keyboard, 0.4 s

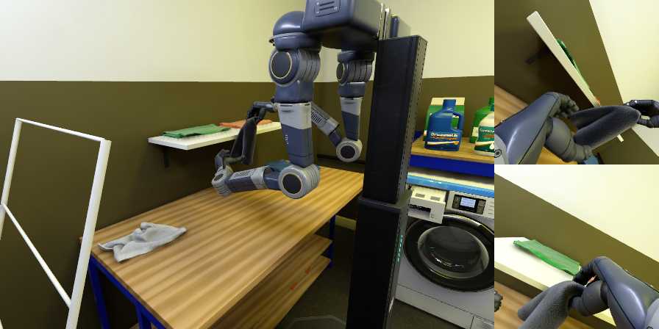R 13 147 1222, -55 81 20, -61 -55 57, 15, tips 15 30 125, 21 60 126, 4 61 126, -13 55 122, -28 56 109. L -62 272 1095, 58 -11 80, 81 9 -58, 69, tips 15 -5 124, 21 -88 125, 4 -88 125, -12 -89 122, -27 -91 108. Base. Camera 1354, -1 28 96, 100 3 0

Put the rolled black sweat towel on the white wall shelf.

R> x15 L> d14 f5 w24 i3 e2 l2 x1
